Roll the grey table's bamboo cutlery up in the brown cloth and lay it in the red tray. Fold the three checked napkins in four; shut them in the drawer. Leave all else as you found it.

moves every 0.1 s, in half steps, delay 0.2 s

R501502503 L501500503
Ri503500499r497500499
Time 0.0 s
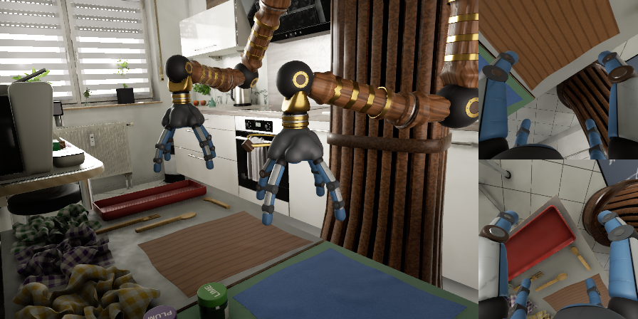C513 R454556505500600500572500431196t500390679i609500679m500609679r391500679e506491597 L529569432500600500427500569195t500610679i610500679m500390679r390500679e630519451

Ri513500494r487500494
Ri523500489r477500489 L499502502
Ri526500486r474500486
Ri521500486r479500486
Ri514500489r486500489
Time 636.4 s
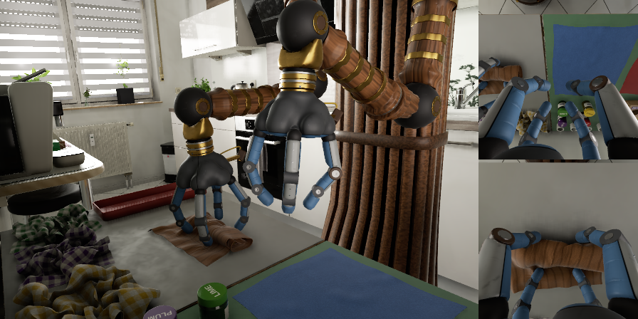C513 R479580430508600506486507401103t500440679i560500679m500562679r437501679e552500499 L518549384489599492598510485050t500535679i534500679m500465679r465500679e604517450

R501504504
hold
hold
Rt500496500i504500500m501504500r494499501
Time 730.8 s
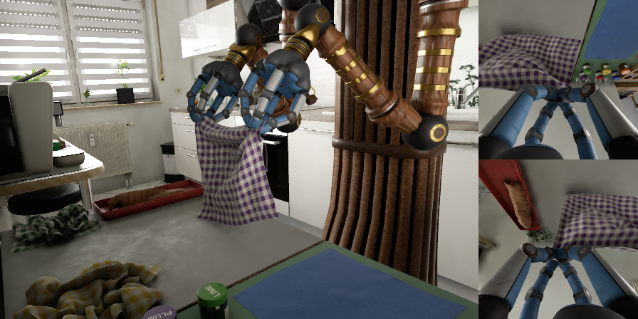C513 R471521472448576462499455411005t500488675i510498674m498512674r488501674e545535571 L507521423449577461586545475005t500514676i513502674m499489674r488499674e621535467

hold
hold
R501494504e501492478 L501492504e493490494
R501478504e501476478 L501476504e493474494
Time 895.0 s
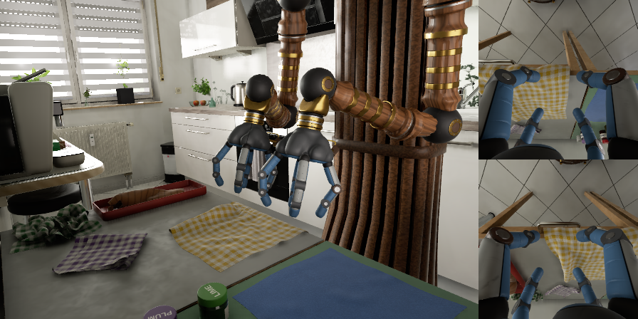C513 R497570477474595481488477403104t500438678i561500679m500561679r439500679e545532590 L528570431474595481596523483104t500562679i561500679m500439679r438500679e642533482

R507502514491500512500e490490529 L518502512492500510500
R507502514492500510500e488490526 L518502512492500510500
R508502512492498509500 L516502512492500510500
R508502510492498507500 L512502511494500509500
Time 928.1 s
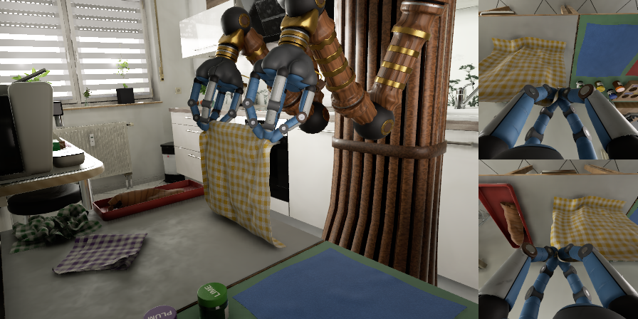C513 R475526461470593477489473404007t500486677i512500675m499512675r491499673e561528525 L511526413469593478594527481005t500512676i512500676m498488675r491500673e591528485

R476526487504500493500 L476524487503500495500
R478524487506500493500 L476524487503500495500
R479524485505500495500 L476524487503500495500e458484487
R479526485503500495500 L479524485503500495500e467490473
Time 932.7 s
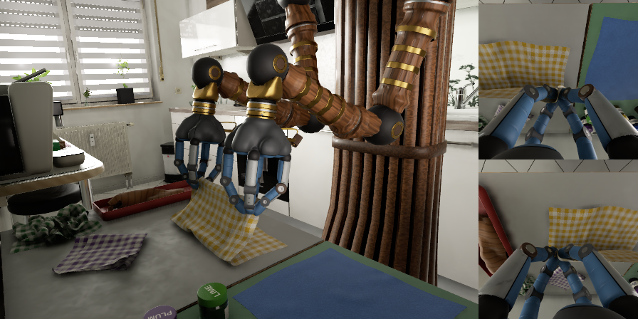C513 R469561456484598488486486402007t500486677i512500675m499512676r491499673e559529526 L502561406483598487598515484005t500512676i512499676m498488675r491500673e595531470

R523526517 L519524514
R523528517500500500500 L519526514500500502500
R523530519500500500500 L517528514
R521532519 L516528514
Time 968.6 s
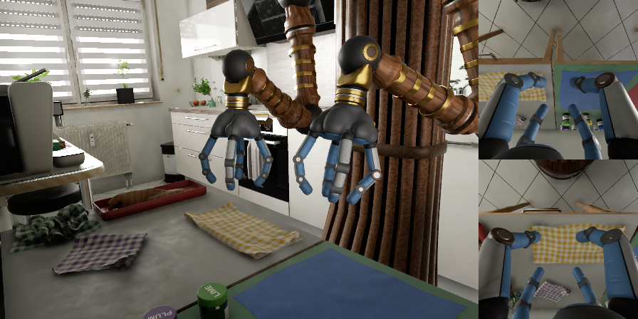C513 R493559454492599494486493401100t500440679i559500679m500559678r441500679e558532536 L543556410475595481596522483069t500544679i545500679m500455679r455500678e655530447

hold
R503502503
R503504503
R503504505
hold
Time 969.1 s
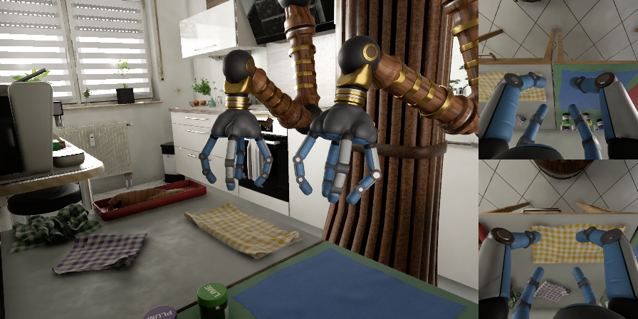C513 R493559454491599494486493401100t500440679i559500679m500559678r441500679e558532536 L543556410475595481596522483069t500544679i545500679m500455679r455500678e655530447

hold
hold
R501504496t500494500i506500500m500506500r494500500 L504500501t500507500i506500500m500494500r494500500
R502506490502500498500t500492500i508500500m500508500r492500500 L508500500t500511500i510500500m500490500r490500500
R502510482503500497500 L511498496500500502500
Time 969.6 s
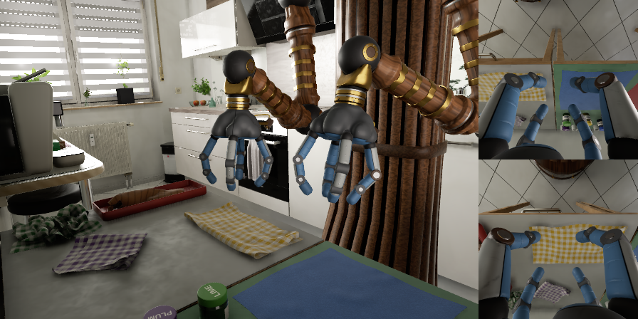C513 R493559454491599494486493401100t500440679i560500679m500560678r440500679e559532535 L543556410475595481596522483070t500544679i545500679m500455679r455500678e655530447

R503514474r496500500 L516498493
R502520470500500498500 L518498492498500502500t500501500
R502524470503500497500 L520496492
R502526472503500495500 L520496492497500503500
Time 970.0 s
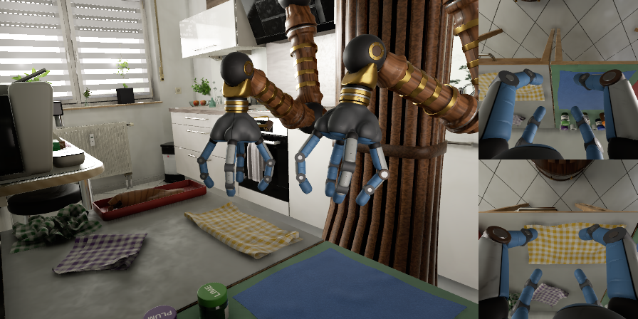C513 R493561450493600495486494401114t500433679i567500679m500567678r433500679e560530530 L545556409474595481596523483089t500555679i554500679m500446679r446500678e658529447

R502528472503500497500 L520498492
R503528474503502497500 L522498492498498502500
R503530476e506480452 L520496492
R500536480500500498500 L521498490500500502500
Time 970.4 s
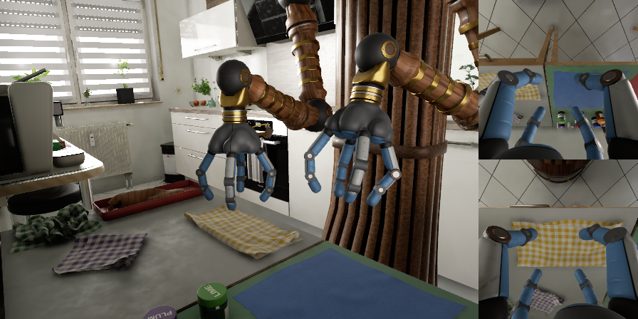C513 R494568442497600499485498401115t500433679i567500679m500567678r433500679e562526520 L550555406472594480595524483090t500555679i555500679m500445679r445500678e665526446

R504538482501500496500 L521498490499500504500e517492495
R502534492500500498500 L518498492497500503500
R502530500 L515498495
R502524502500500500500 L513498499
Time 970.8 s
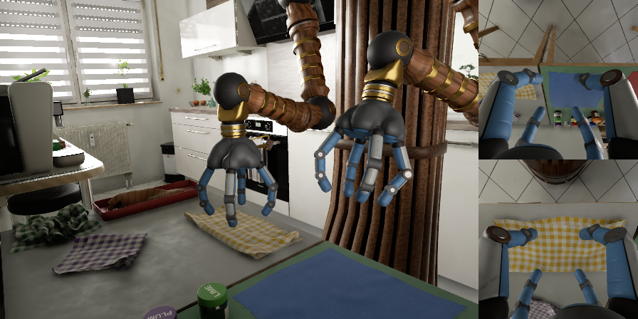C513 R494575437500600500485500401115t500433679i567500679m500567678r433500679e562525516 L555554403471593479595526483090t500555679i555500679m500445679r445500678e671524445

R501518504 L508500500
L504500499
R501504504
hold
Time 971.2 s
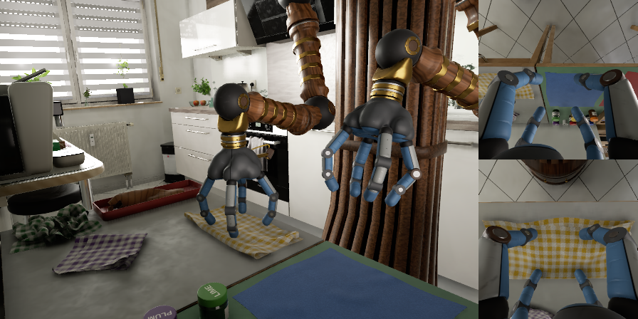C513 R494579436500600501485501401115t500433679i567500679m500567678r433500679e562525516 L557553402470593478595526483090t500555679i555500679m500445679r445500678e673523446

L501502504
hold
hold
R502500502
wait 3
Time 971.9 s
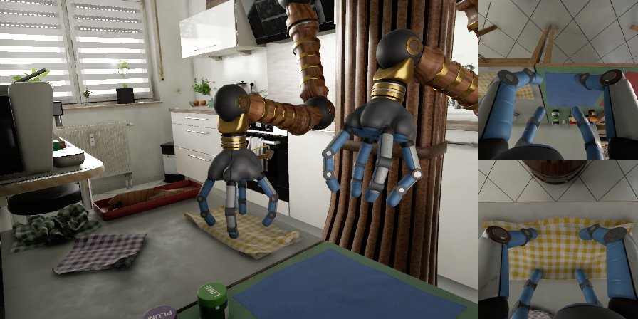C513 R494580436500600501485501401115t500433679i567500679m500567678r433500679e562525517 L557553402470593478595526483090t500555679i555500679m500445679r445500678e673523446

hold
R501504504
R501506504
R502506502
R502506502
R501506504
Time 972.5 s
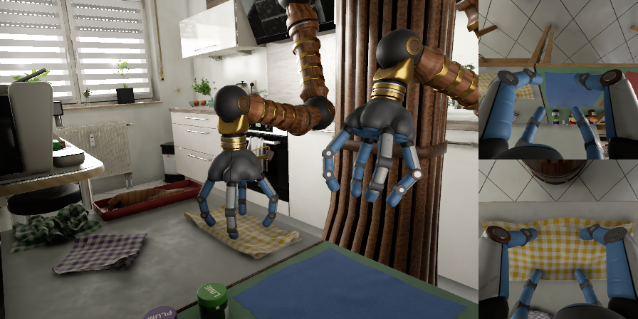C513 R494580436500600501485501401115t500433679i567500679m500567678r433500679e562525517 L557553402470593478595526483090t500555679i555500679m500445679r445500678e673523446

R501506504
R501508504
R500508502500498500500
R494508501500494500500m501501501
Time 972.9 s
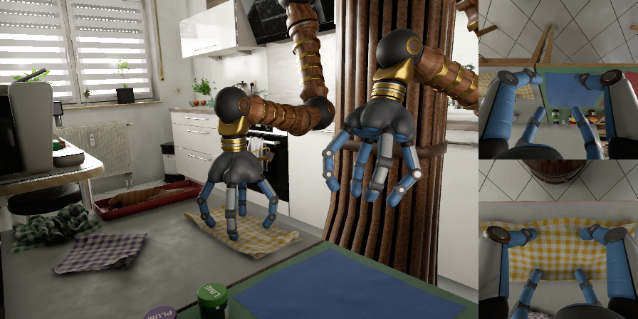C513 R494581436500600500485500401115t500433679i567500678m500567678r433500679e562525517 L557553402470593478595526483090t500555679i555500679m500445679r445500678e673523446

R489506496500490500500i501500501m501502501
R485506493500486500500r499501501
R484506490500480500500r498501501
R482506490500476500500
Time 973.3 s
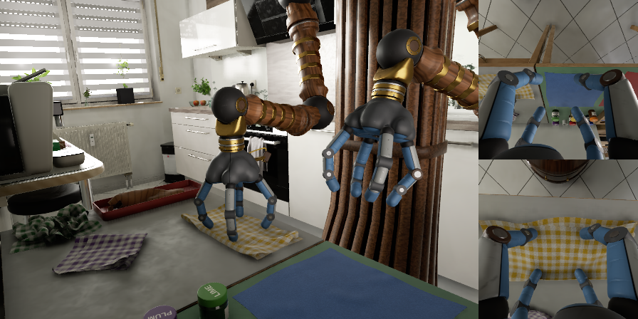C513 R492581435500600500492500400115t500432679i570500679m501567679r433499678e560524515 L557553402470593478595526483090t500555679i555500679m500445679r445500678e673523446

R480506490500476500500i498500500m499502500
R482506490500476500500i497499500m499502500
R482506490500474500500
R484504490500474500500m500502500r497501500
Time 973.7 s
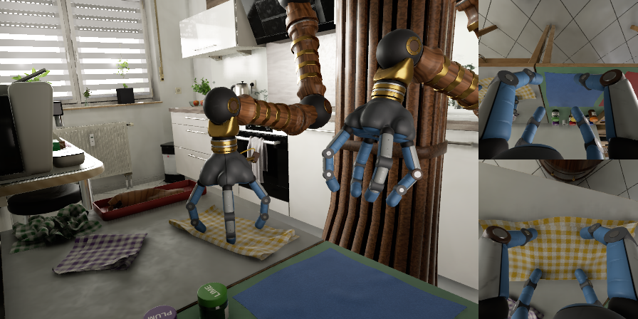C513 R488581432500600500508500400115t500432679i569500679m500567679r434499679e558523512 L557553402470593478595526483090t500555679i555500679m500445679r445500678e673523446

R486504491500476500500i498500500
R487504493498476500500i498500500r496501500
R490504498498474500500r497501501
R496504499500474500500
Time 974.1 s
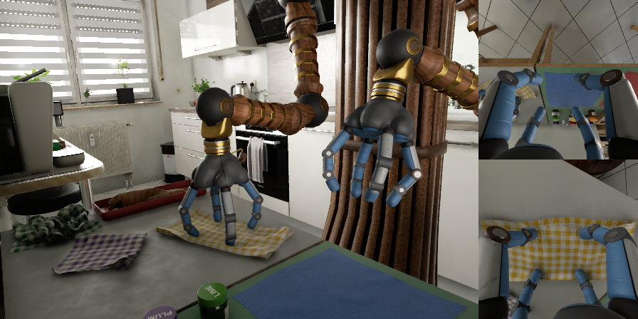C513 R484581429501600500529500404116t500432679i568500679m500568679r432500679e554522509 L557553402470593478595526483090t500555679i555500679m500445679r445500678e673523446

R498504502500476500500m500499500
R502506502500474500500
R502506502500474500500
R504506501500474500500i501499500r500502500
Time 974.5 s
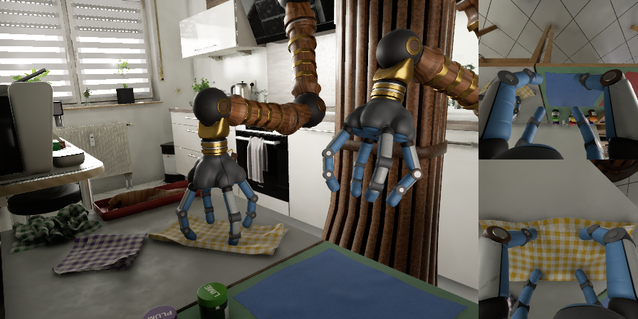C513 R483581428500600500548500412117t500432679i566500679m500569679r431499679e552522509 L557553402470593478595526483090t500555679i555500679m500445679r445500678e673523446

R504506501500474500500
R504506501500474498500r501502500
R504504499500476498500
R506504499500474500500i502499500
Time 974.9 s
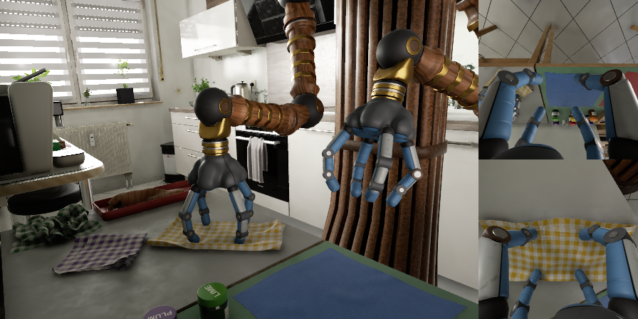C513 R484581428500600500564500423116t500432679i566500679m500568679r431500679e551522510 L557553402470593478595526483090t500555679i555500679m500445679r445500678e673523446

R506504499500474500500
R506504499500474498500i502499501r501502500
R507504497500474498500
R507506497500476500500
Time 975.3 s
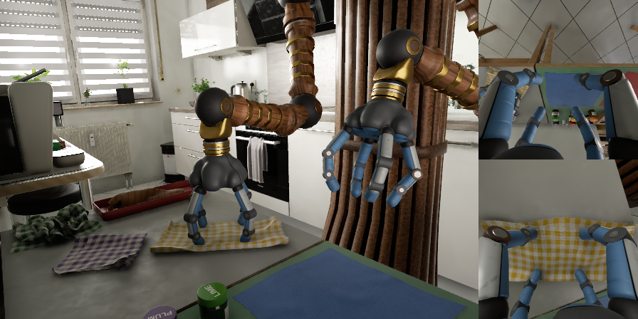C513 R485581427500600500576500435116t500432679i567500679m500568679r432500679e550522511 L557553402470593478595526483090t500555679i555500679m500445679r445500678e673523446

R507506495500476500500
R508506491500474500500r500501501
R508506490498474500500
R511506488498474500500
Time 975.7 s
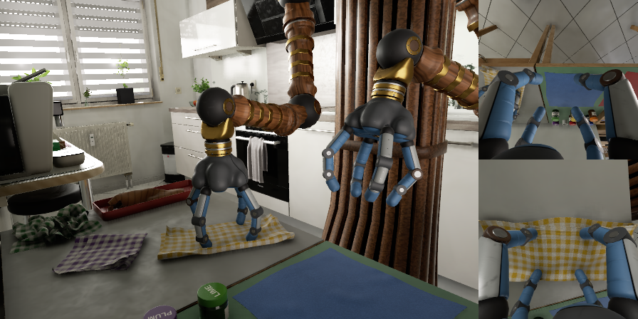C513 R486581425500600501588500452116t500432679i569500679m500568679r433501679e549522510 L557553402470593478595526483090t500555679i555500679m500445679r445500678e673523446

R513506486500474500500i498499500r499500500
R515506487500474500500
R517506485500474500500r498501500
R522506484498476500500i497500500r497502501
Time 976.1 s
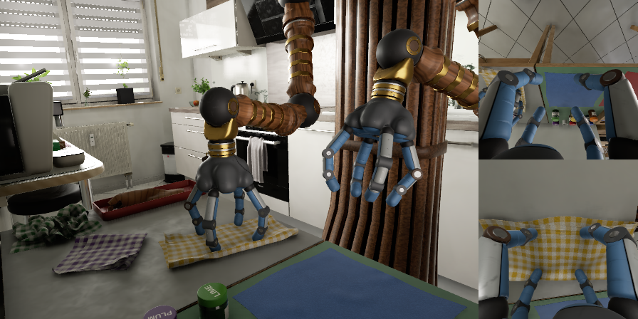C513 R488581422500600500595500468116t500432679i570499679m500568679r434500679e548522509 L557553402470593478595526483090t500555679i555500679m500445679r445500678e673523446

R524504485498478500500
R526504485500480500500i497501500
R523506487500484500500
R518506492500488498500i498501500
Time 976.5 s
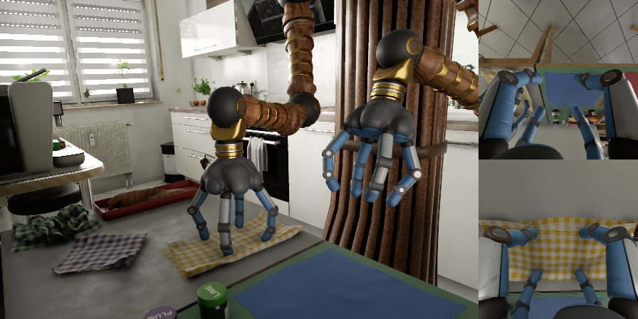C513 R492581418500600500599500485116t500432679i568499679m500568679r432500679e548521509 L557553402470593478595526483090t500555679i555500679m500445679r445500678e673523446

R513506497500492498500i499502500
hold
hold
Ri500501500r498502500
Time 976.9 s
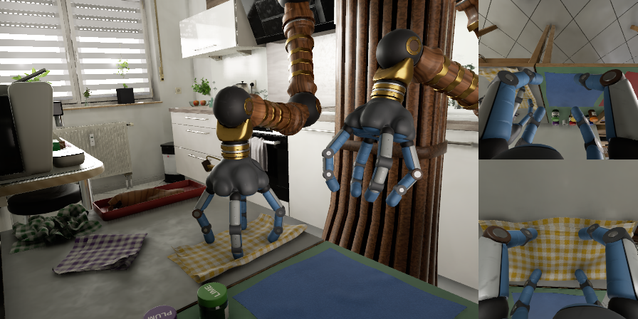C513 R495581416500600500600500492116t500432679i567499679m500568679r432500679e549521508 L557553402470593478595526483090t500555679i555500679m500445679r445500678e673523446

hold
Ri501501500
R507506506
R513506507500502500500
R516506510500504500500
R518506512r500501500
R521506515500504498500i502502500r501501500
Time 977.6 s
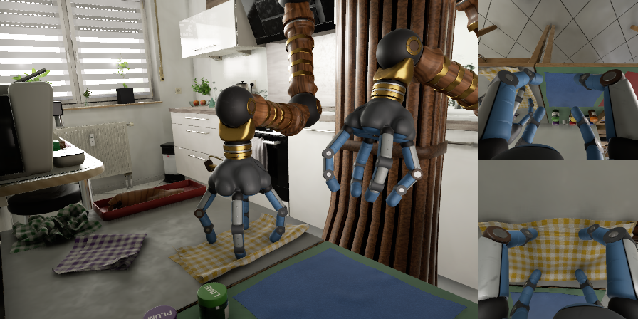C513 R497581416500600500600500491116t500432679i566500678m500568679r431500679e549521509 L557553402470593478595526483090t500555679i555500679m500445679r445500678e673523446

R523506517
R523506517500504500500r502500500
R521506515500504500500i503501501
R518506512500504500500r502500500
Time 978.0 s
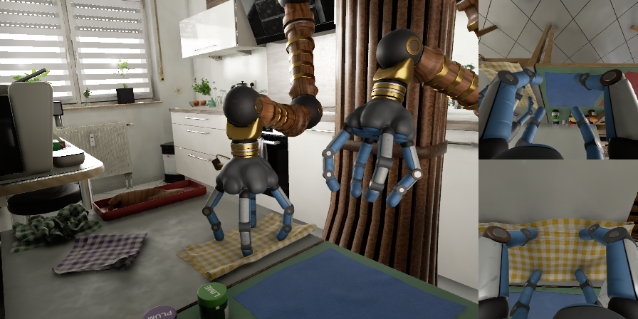C513 R501581419500600500599500489116t500432679i567500678m500568679r430501679e551523512 L557553402470593478595526483090t500555679i555500679m500445679r445500678e673523446

R516506512r502500500
R512506509500502498500
R509504508r502501500
Ri502501501
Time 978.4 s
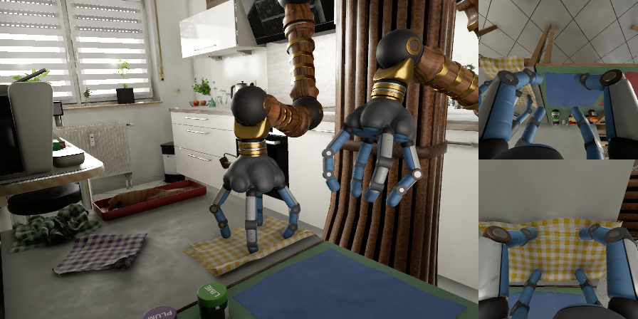C513 R504581421500600500599500487116t500432679i567500678m500568679r431500679e552525515 L557553402470593478595526483090t500555679i555500679m500445679r445500678e673523446

R503506505500500500500
Ri502500501
hold
hold
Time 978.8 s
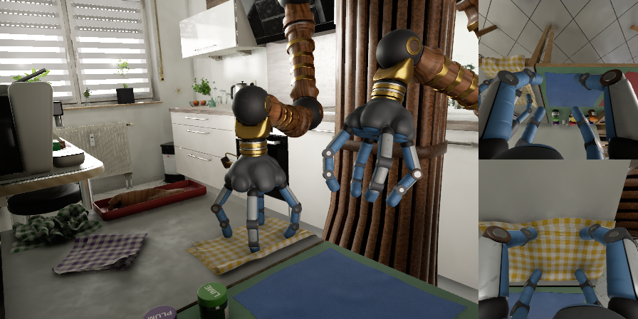C513 R505581421500600500599500486116t500432679i568500679m500568679r432500678e552525515 L557553402470593478595526483090t500555679i555500679m500445679r445500678e673523446

Rr501500501
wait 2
R501506504
R501504504 Lt500503500i504500500m500497500r497500500
R501496504i501500500 L499500504498500502500t500507500i507500500m500493500r493500500
R499484506500502500500 L499502506
R497468505500504500500 L500502508
R494458507498506500500t500503500i497500499m500497500r503500499 L498504510
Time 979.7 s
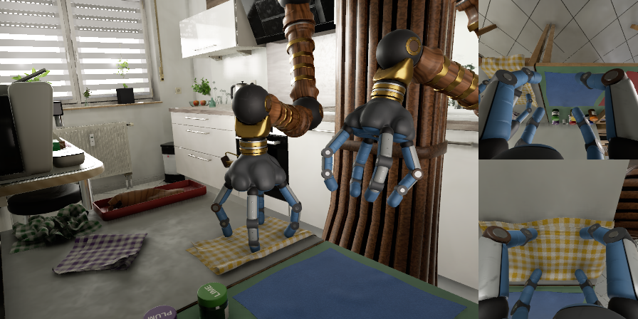C513 R505580421500600500599500486116t500432679i569500679m500568679r433500679e552525515 L557553402470593478595527483099t500560679i559500679m500441679r441500679e674523446

R489460512498512502500t500508500i492500499m500492500r509500499 L495506513498500502500
R484466517498520502500t500512500i488500500m500488500r512500500 L492508519
R480470524498524502500t500512500i488500500m500488500r512500500 L489508524498500502500
R475472530498526502500t500512500i488500500m500488500r512500500 L484510527497500503500
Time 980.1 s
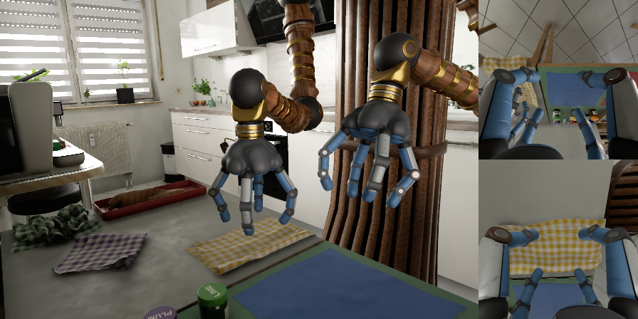C513 R503571423499600499598500478106t500438679i564500679m500563679r438500679e552525515 L556554404469592477595527482103t500562679i561500679m500439679r439500678e674522446

R470474537498528502500t500511500i488500500m500488500r511500500 L481512533497502503500
R465478540500528502500t500505500i490500500m500495500r505500500 L480514537497502503500
R463480541500528502500t500504500i495500500m500495500r504500500e496494489 L478514538497500503500
R461482541498528502500m500497499e498496491 L475514540497500503500
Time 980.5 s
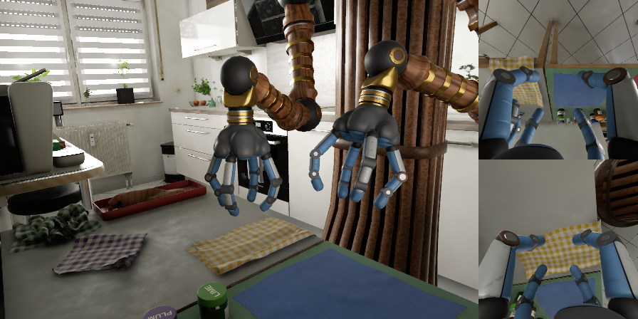C513 R497565429498600497591501458076t500453679i549500679m500549679r453500679e551526518 L552556410467591475594529481103t500562679i561500679m500438679r438500678e674522446

R462484543498528502500t500506499i494500498m500491498r509500498e493498494 L475514540497500503500
R462486543498528502500t500501500i498500500m500498500r502500500e491498494 L478516538497500503500
R465488540498526502500t500499500r499500500e493496494 L478514536497500503500
R470490537498526502500i502500501e493496492 L478512534
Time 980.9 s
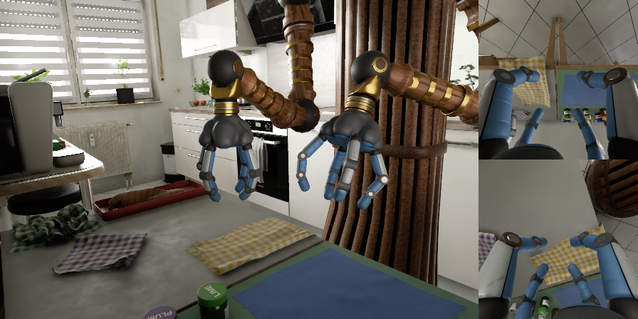C513 R488560438496600496580501439066t500458678i544500678m500543678r458500678e551527520 L546559418465590473593531481103t500562679i561500679m500438679r438500678e672523446

R472492537498528502500 L481512533500500502500
R472492535498528502500 L481514531500500502500
R472492535496528501500 L481512531498500502500
R472492535496528501500 L481512531498500502500
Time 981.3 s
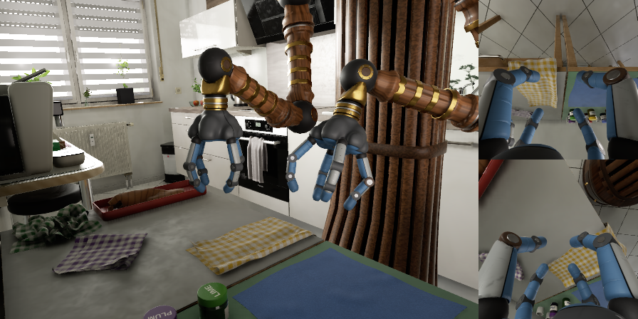C513 R480558446494600495565500424069t500455679i544500679m500544679r456500679e549528523 L541562425463589472593533481103t500562679i561500679m500438679r438500678e669525447

R472492535496526499500 L481512531
R472494535496526499500 L481512531500502502500e480508500
R475494533498528502500 L481512531e480508498
R475494533498528502500 L481512531500500502500
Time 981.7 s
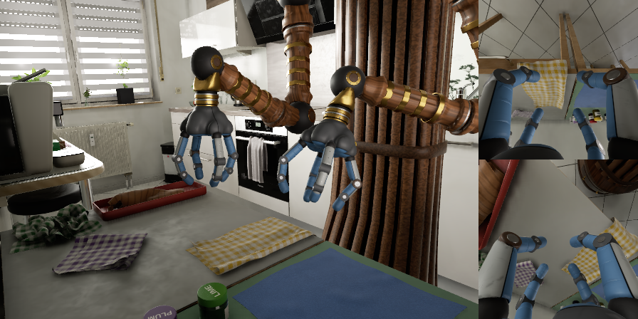C513 R473556454492599493545497411069t500455679i545500679m500544679r455500679e548529526 L536565431462588471592534480103t500562679i561500679m500438679r438500678e665526447

R475496533496528501500 L482512529497500503500
R476498534496526501500 L482512529
R479500532496524499500 L482510527
R482500527498522500500e500494482 L485510521500500502500
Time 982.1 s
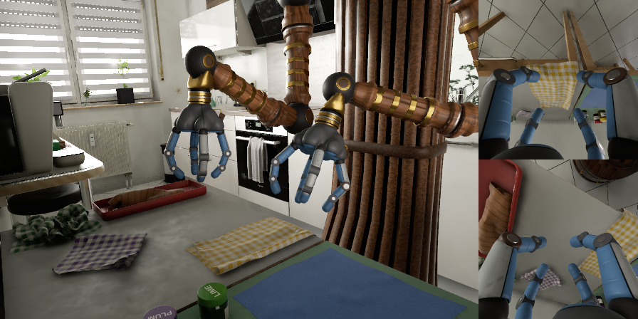C513 R467554461490599492525495403069t500455679i545500679m500544679r455500679e547530529 L532567437460587470591535479103t500562679i561500679m500438679r438500678e662528448

R486500519498516502500e502494480 L490508516
R493500513498510502500 L495506513
R498502510
hold
